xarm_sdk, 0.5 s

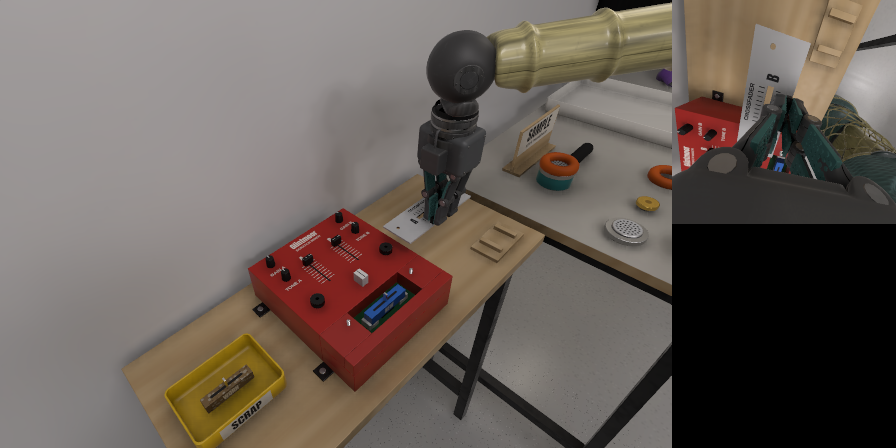R 575 -249 131, 1 -1 -100, -98 -18 -1, 7. Camera 208 162 564, 66 -37 -65, -54 -84 -6
arm.set_servo_cartesian([575.0, -248.9, 131.4, -179.7, -0.4, -79.8])
arm.set_gripper_position(56)

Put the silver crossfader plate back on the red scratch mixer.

arm.set_servo_cartesian([510.8, -130.0, 131.1, -179.8, -0.1, -79.8])
arm.set_gripper_position(3)
